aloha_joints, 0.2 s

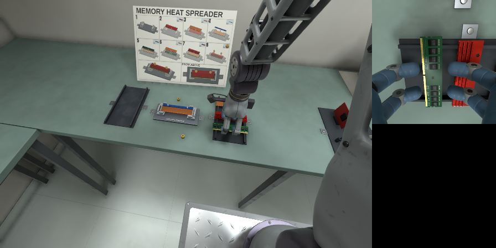R joints -16 28 131 1 21 14, 660 112 35, 0 0 -100, 100 3 0, 35, tips 18 -25 131, 18 26 130, -18 26 131, -18 -26 130. Torso joints 435. Camera 272 203 546, 58 10 -81, 17 -98 0
[-0.278, 0.483, 2.287, 0.011, 0.374, 0.238, 0.28, 0.018, -0.025, 0.131, 0.018, 0.026, 0.130, -0.018, 0.026, 0.131, -0.018, -0.026, 0.130, 0.435]

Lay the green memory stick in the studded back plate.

[-0.281, 0.491, 2.292, 0.009, 0.362, 0.244, 0.28, 0.018, -0.026, 0.131, 0.018, 0.026, 0.130, -0.018, 0.026, 0.131, -0.018, -0.025, 0.131, 0.435]
